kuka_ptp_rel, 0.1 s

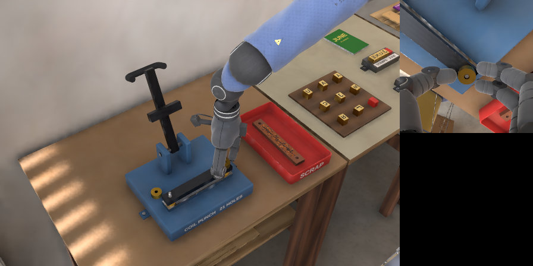R joints 142 5 -128 117 -39 34 -109, 597 88 884, -1 0 -100, 62 -78 -1, 28, tips 0 -26 159, 15 24 160, -15 25 160. Torso joints 445. Camera -11 579 1779, 58 -40 -71, -57 -82 -1

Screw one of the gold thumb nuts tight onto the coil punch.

PTP_REL {A1 0.93, A2 -0.75, A3 -1.17, A4 0.05, A5 1.73, A6 0.40, A7 -10.11}
GRIP(27.7)
SET_thumb({thumb_x 0.0, thumb_y 2.2, thumb_z 0.0})
SET_index({index_x 0.0, index_y -1.8, index_z 0.0})
